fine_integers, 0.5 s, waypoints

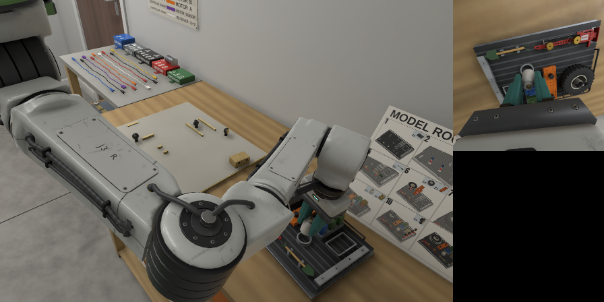R 740 -317 90, 1 12 -99, 15 98 12, 27. Base. Camera 269 -532 649, 55 58 -60, 74 -67 3
73975,-31653,9039,2442,31254,1938,2661,0,0,0

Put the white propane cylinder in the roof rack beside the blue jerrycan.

73977,-31608,7222,2434,31235,1870,2073,4,-3,0
